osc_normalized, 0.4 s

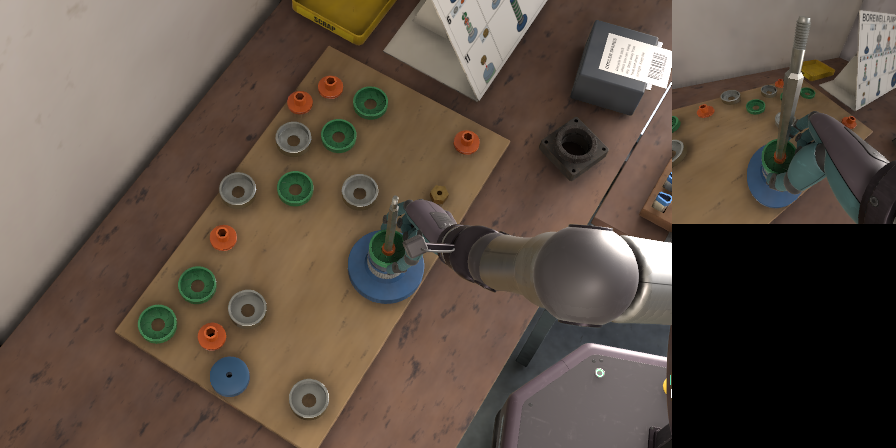R 542 -103 95, 47 16 -87, 32 -95 0, 37, tips 16 10 125, 15 78 125, 7 45 63, -10 43 56, -22 42 51. Camera 515 514 1500, 7 -41 -91, -98 -20 1

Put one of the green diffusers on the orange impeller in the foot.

[-0.002, 0.002, -0.008, 0.000, 0.000, 0.000, 0.20, -0.004, -0.095, 0.004, -0.007, 0.092, 0.012, 0.000, 0.000, 0.000, 0.000, 0.000, 0.000, 0.000, 0.000, 0.000]
